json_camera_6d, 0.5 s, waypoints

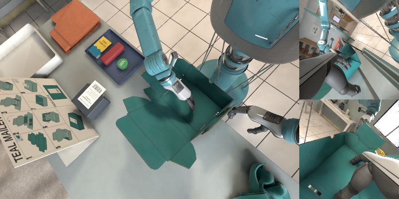R 144 -11 667, 21 27 94, 66 67 -34, 96, tips 15 -9 123, 21 106 124, 5 111 125. L 333 83 543, -12 39 91, 68 70 -21, 61, tips 15 -9 124, 21 -85 125, 4 -86 125. Base. Camera 1463, -15 -30 -94
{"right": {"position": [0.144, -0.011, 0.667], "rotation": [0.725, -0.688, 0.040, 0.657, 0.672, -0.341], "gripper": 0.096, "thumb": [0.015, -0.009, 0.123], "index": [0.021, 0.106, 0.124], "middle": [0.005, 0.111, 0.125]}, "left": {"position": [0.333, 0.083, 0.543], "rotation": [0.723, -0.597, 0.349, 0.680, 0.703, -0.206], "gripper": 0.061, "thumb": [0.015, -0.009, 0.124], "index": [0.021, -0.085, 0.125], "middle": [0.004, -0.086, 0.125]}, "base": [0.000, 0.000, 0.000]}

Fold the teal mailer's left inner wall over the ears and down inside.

{"right": {"position": [0.147, -0.013, 0.685], "rotation": [0.710, -0.704, 0.015, 0.669, 0.668, -0.325], "gripper": 0.087, "thumb": [0.014, -0.006, 0.124], "index": [0.022, 0.105, 0.125], "middle": [0.005, 0.097, 0.127]}, "left": {"position": [0.391, 0.168, 0.519], "rotation": [0.724, -0.613, 0.316, 0.678, 0.718, -0.160], "gripper": 0.062, "thumb": [0.015, -0.009, 0.124], "index": [0.021, -0.085, 0.125], "middle": [0.004, -0.085, 0.125]}, "base": [0.000, 0.000, 0.000]}
